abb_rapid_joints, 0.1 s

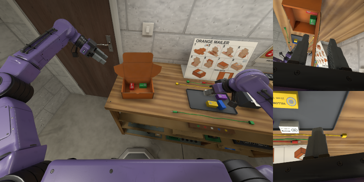R joints 144 102 46 118 -70 -96 43, 464 -443 107, 41 4 -91, -11 99 0, 0. L joints 108 40 80 57 -8 -103 -39, 626 199 234, 0 -67 -74, 100 0 0, 40. Torso joints 709. Base. Head 0 52. Camera 125 -1 558, 61 0 -79, 0 -100 0
T_ROB_R: MoveAbsJ [144.4,102.0,46.5,118.2,-70.4,-96.2,42.7], vmax, fine, tool0;
T_ROB_R: g_MoveTo 0.0;
T_ROB_L: MoveAbsJ [107.5,39.6,80.4,57.2,-7.6,-102.9,-39.1], vmax, fine, tool0;
T_ROB_L: g_MoveTo 40.0;
Set_torso [708.9];
Set_base [0.0,0.0,0.0];
Set_head [0.0,52.1];

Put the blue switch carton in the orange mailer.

T_ROB_R: MoveAbsJ [143.3,102.4,47.6,119.6,-73.5,-98.1,53.6], vmax, fine, tool0;
T_ROB_L: MoveAbsJ [107.6,39.7,80.4,57.3,-7.7,-102.8,-39.1], vmax, fine, tool0;
Set_head [0.1,52.0];
